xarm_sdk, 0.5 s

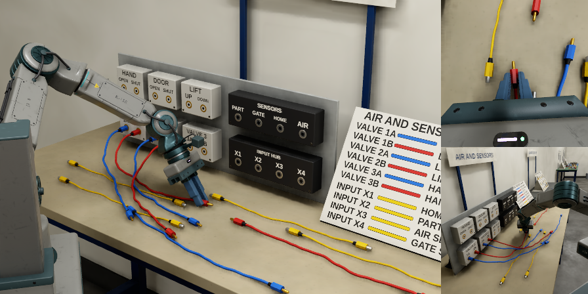R 328 -453 15, -33 -39 -86, -75 66 0, 14. Base. Camera -1398 -140 847, 91 -19 -36, -21 -98 -1
arm.set_servo_cartesian([328.2, -453.0, 15.5, -179.7, -30.7, -131.4])
arm.set_gripper_position(105)
base.move(0.0, 0.0, 0.0)

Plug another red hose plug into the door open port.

arm.set_servo_cartesian([337.4, -446.0, 45.1, -179.7, -30.7, -127.3])
arm.set_gripper_position(3)
